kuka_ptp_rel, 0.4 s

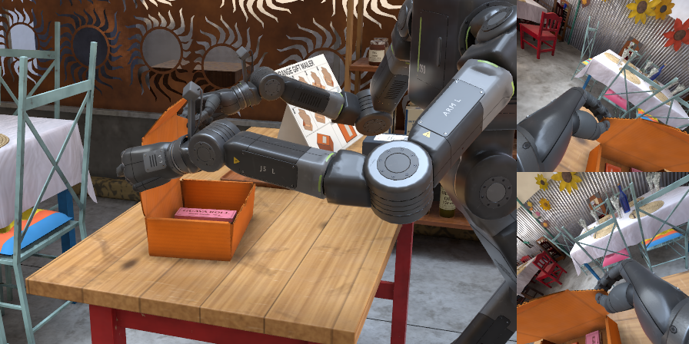R joints 8 39 -4 110 34 -44 85, 541 -288 201, 57 70 -44, 76 -65 -6, 0, tips 15 38 124, 24 50 125, 7 53 126, -10 41 57, -21 41 52. L joints 50 31 -51 79 63 -29 66, 633 60 202, 15 -88 -44, -98 -20 6, 0, tips 14 -39 124, 24 -51 126, 6 -55 125, -10 -41 57, -22 -41 52. Torso joints 358. Base. Camera 550 1334 574, -10 -95 -29, -99 11 0

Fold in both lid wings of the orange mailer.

R: PTP_REL {A1 -2.69, A2 -17.05, A3 -0.80, A4 9.83, A5 -31.42, A6 -13.43, A7 11.21}
R: SET_index({index_x 0.2, index_y -1.0, index_z -0.1})
R: SET_middle({middle_x 0.2, middle_y -1.1, middle_z -0.5})
R: SET_ring({ring_x -0.4, ring_y 0.8, ring_z -1.0})
R: SET_little({little_x -0.3, little_y 0.8, little_z -1.0})
L: PTP_REL {A1 -12.80, A2 -6.97, A3 9.61, A4 15.78, A5 -42.33, A6 -15.24, A7 30.49}
L: SET_thumb({thumb_x 0.5, thumb_y 1.0, thumb_z 0.0})
L: SET_index({index_x -0.1, index_y 1.3, index_z -0.3})
L: SET_middle({middle_x -0.1, middle_y 1.1, middle_z -0.4})
L: SET_ring({ring_x -0.4, ring_y -1.2, ring_z -1.1})
